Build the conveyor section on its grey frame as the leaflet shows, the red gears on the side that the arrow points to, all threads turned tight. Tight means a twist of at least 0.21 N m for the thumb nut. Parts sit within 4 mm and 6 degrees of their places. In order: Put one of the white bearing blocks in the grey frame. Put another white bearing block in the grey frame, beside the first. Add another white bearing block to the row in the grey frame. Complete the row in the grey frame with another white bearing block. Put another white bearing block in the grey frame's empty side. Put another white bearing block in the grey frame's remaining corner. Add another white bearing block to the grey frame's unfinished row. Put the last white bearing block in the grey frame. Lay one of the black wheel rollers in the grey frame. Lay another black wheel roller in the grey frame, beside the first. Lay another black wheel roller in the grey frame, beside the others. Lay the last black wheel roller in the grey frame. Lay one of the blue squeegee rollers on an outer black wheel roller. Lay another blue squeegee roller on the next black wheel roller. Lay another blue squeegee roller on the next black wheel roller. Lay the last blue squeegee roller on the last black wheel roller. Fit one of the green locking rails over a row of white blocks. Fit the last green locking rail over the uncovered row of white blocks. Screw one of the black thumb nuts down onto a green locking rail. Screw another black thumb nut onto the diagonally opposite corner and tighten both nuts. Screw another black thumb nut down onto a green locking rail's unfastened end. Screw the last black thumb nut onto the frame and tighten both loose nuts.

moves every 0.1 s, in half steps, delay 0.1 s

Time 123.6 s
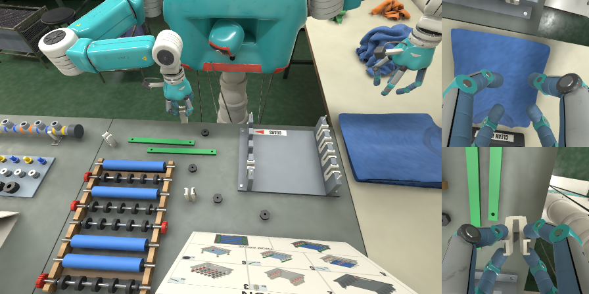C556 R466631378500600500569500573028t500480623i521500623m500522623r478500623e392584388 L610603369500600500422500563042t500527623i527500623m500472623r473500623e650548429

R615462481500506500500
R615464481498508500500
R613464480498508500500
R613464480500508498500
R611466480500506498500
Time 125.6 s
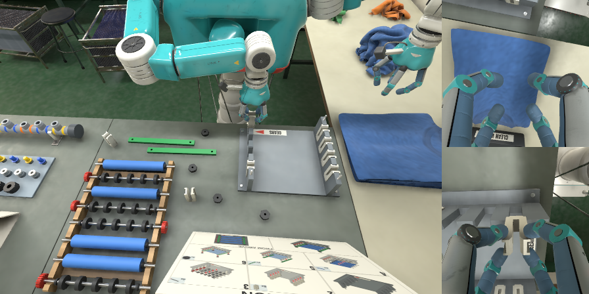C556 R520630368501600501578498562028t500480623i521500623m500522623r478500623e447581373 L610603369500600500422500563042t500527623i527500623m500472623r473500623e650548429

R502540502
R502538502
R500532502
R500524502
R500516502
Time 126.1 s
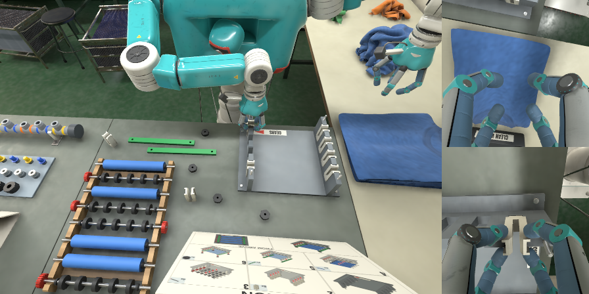C556 R520640368501600501578498562028t500480623i521500623m500522623r478500623e447587374 L610603369500600500422500563042t500527623i527500623m500472623r473500623e650548429

R500508502
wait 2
Rt500502499i497500499m499496498r505500498
R500496502t500501500i499500500m500499500r502500500
Rt500499500i501500500m500501500r499500500
R500490502t500498500i502500500m500502500r498500500
R498466500t500497500i503500500m500503500r497500500
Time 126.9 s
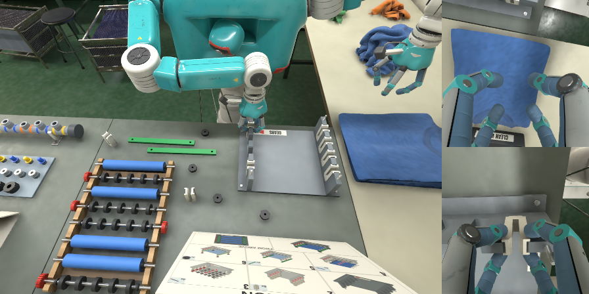C556 R520642368501600501578498562030t500479623i522500623m500523623r477500624e447588374 L610603369500600500422500563042t500527623i527500623m500472623r473500623e650548429

R491444491500506500500t500496500i504500500m500504500r496500500
R467448461500528500500t500495500m500504500
R436468431500552500500m500502500e446480495
R420490413500568500500e438490498
R415504408500576500500i501500500
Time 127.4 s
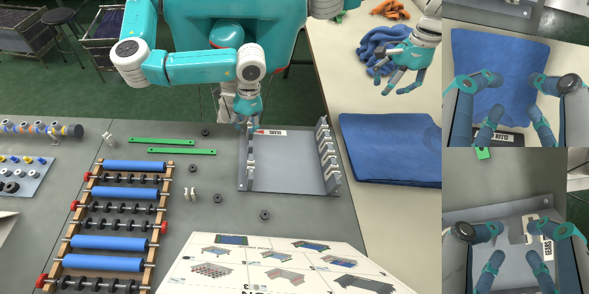C556 R512632360501600500590499545040t500473623i526500623m500527623r473500624e441583373 L610603369500600500422500563042t500527623i527500623m500472623r473500623e650548429

R413508406500580500500r500500499
R413508406500580500500
R415510406502578502500
R417510409500576502500
R424506418500570502500
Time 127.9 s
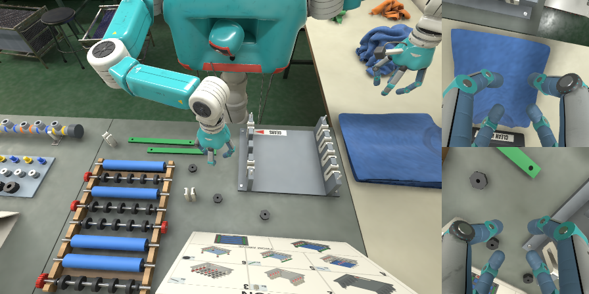C556 R489635334501600501596499472041t500473623i527500623m500527623r473500623e428584374 L610603369500600500422500563042t500527623i527500623m500472623r473500623e650549429

R431506427500560500500
R447504443498540500500
R463502459498520502500
R480498479498508502500
hold
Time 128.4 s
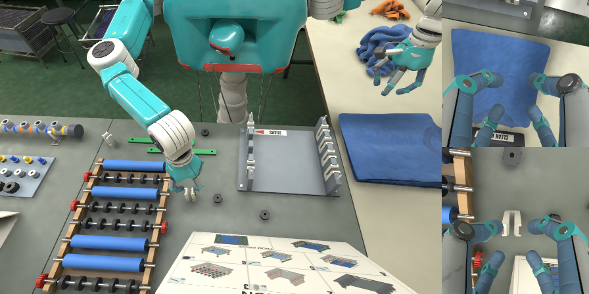C556 R472637316501600501573500431041t500473623i527500623m500527623r473500623e429583374 L610603369500600500422500563042t500527623i527500623m500472623r473500623e650549429

hold
hold
R502516498
R504536497500498500500
R502546498
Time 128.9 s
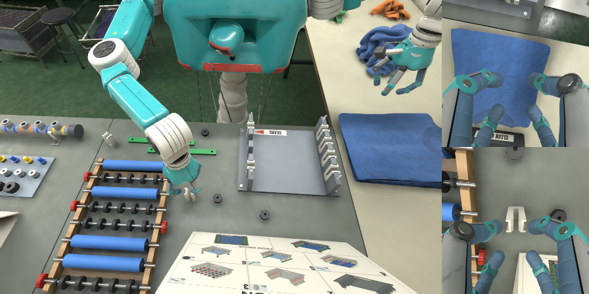C556 R471638314500600500572500431041t500473623i527500623m500527623r473500623e430584374 L610603369500600500422500563042t500527623i527500623m500472623r473500623e650549429

R500544500
R500534502
R500522502
R500510502
hold
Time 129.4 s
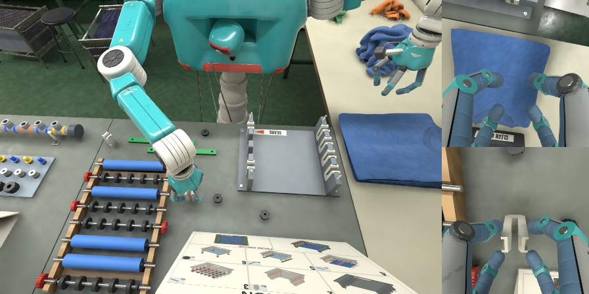C556 R472649314500600500573500431041t500473623i527500623m500527623r473500623e432589374 L610603369500600500422500563042t500527623i527500623m500472623r473500623e650549429

hold
Rt500504500i496500500m500496500r503500500
Rt500505500i495500500m500495500r504500500
Rt500505500i495500500m500495500r504500500
Rt500505500i495500500m500495500r504500500
Rt500505500i495500500m500495500r504500500
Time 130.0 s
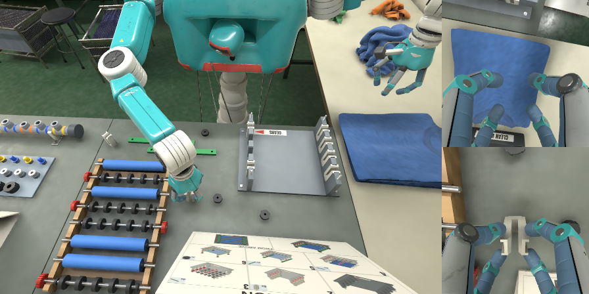C556 R472650314500600500573500431032t500477623i523500623m500523623r476500623e432590374 L610603369500600500422500563042t500527623i527500623m500472623r473500623e650549429

Rt500501500i497500500m500499500r502500500
Rt500503498i495500497m500494497r505500498
Rt500504498i494500497m500493497r506500498
R502492502e498490500
R505470505500496500500r505500498
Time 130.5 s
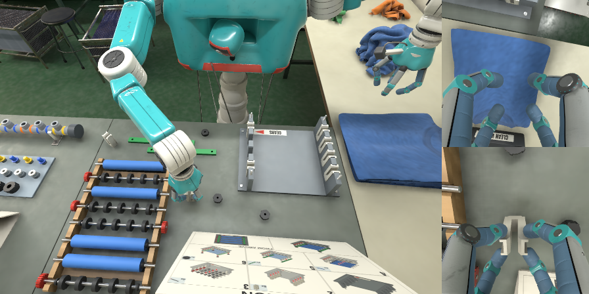C556 R472650314500600500573500431029t500479623i521500623m500521623r478500623e432590374 L610603369500600500422500563042t500527623i527500623m500472623r473500623e650549429

R515446510500488500500
R537438525500464500500
R561438540500440502500
R578442552500424502500
R586446555500420500500
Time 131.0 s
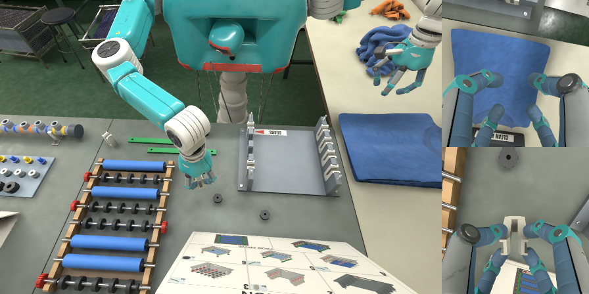C556 R482636320500600500591500459028t500479623i521500623m500521623r478500623e432583373 L610603369500600500422500563042t500527623i527500623m500472623r473500623e650548429

R587448558500416500500
R587448558502416500500e547468496
R589450558502418500500e553466499
R588454556500420500500
R578468550500432500500
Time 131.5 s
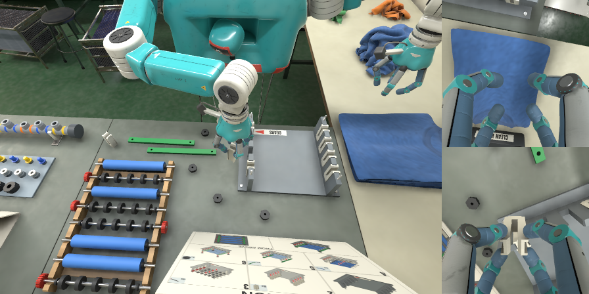C556 R506622336500600500593500536028t500479623i521500623m500521623r478500623e443575373 L610603369500600500422500563042t500527623i527500623m500472623r473500623e650548429

R567484545500448500500
R541510527500470500500
R517528512500488500500
R502524502
hold
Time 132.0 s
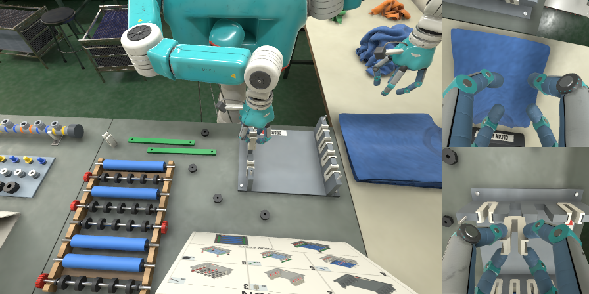C556 R518624344500600500576500565028t500479623i521500623m500521623r478500623e453575374 L610603369500600500422500563042t500527623i527500623m500472623r473500623e650548429

hold
hold
R500504502500502500500
R498510502498504498500
R498512504
R498514502500502500500
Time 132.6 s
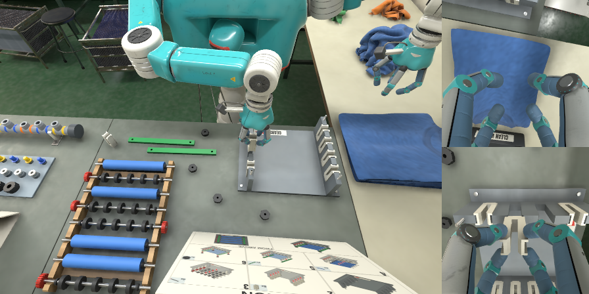C556 R518626344500600499577500564028t500479623i521500623m500521623r478500623e452577374 L610603369500600500422500563042t500527623i527500623m500472623r473500623e650548429

R502524500
R502532500
R500536502
R500538502
R500538502
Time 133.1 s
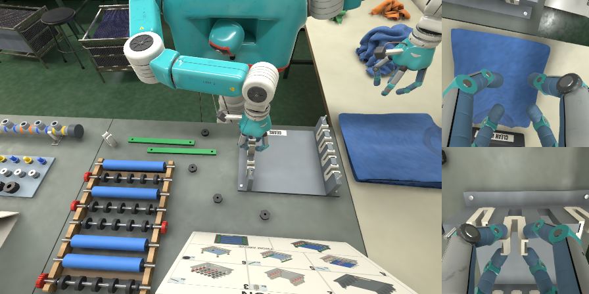C556 R518633344500600499577500563028t500479623i521500623m500521623r478500623e452581374 L610603369500600500422500563042t500527623i527500623m500472623r473500623e650548429

R500532500
R500524502
R500516502
R500508502
hold
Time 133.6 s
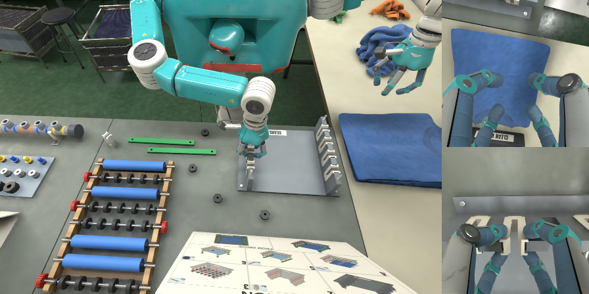C556 R518642344501600499577500563028t500479623i521500623m500521623r478500623e452586375 L610603369500600500422500563042t500527623i527500623m500472623r473500623e650548429

hold
R500496502t500503499i497500499m500496499r504500499
Rt500501500i499500500m500499500r501500500
R500496500t500499500i501500500m500501500r499500500
R500490500t500498500i502500500m500502500r498500500
R500466502t500497500i503500500m500503500r497500500
R489444505500504500500t500496500i504500500m500504500r496500500e483466494
